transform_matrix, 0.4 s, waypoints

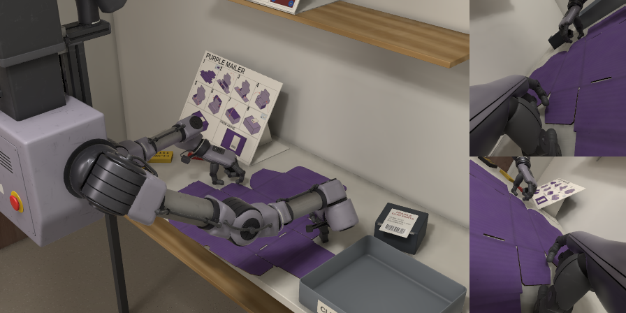R 696 -207 767, 21 22 -95, 51 81 30, 25, tips 16 19 108, 23 74 110, 5 43 74, -11 40 66, -27 38 60. L 686 154 765, 16 -21 -97, -57 78 -26, 25, tips 16 -19 108, 23 -74 109, 5 -43 75, -11 -40 66, -27 -38 59. Base. Camera -498 -1139 1872, 59 64 -50, 73 -69 -2
right matrix: -0.832 0.513 0.209 0.696 0.551 0.805 0.218 -0.207 -0.057 0.297 -0.953 0.767; gripper: 0.025; thumb: 0.016 0.019 0.108; index: 0.023 0.074 0.110; middle: 0.005 0.043 0.074; ring: -0.011 0.040 0.066; little: -0.027 0.038 0.060
left matrix: -0.805 -0.572 0.156 0.686 -0.593 0.778 -0.208 0.154 -0.002 -0.260 -0.966 0.765; gripper: 0.025; thumb: 0.016 -0.019 0.108; index: 0.023 -0.074 0.109; middle: 0.005 -0.043 0.075; ring: -0.011 -0.040 0.066; little: -0.027 -0.038 0.059
base: 0.000 0.000 0.000

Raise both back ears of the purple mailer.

right matrix: -0.833 0.518 0.197 0.695 0.552 0.805 0.218 -0.200 -0.045 0.290 -0.956 0.766; thumb: 0.016 0.018 0.109; index: 0.024 0.074 0.110; middle: 0.005 0.044 0.074
left matrix: -0.805 -0.572 0.155 0.686 -0.593 0.778 -0.209 0.145 -0.001 -0.260 -0.966 0.764; gripper: 0.026; thumb: 0.016 -0.018 0.109; index: 0.024 -0.073 0.110
